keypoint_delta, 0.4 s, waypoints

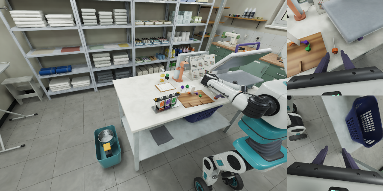R 1112 882 801, -16 93 33, 18 -31 94, 60. L 760 701 917, -3 76 64, 100 -1 5, 48. Base. Camera 1610, 2 61 79, 100 -3 0

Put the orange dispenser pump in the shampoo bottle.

L499539532498500500498500498 B500500500
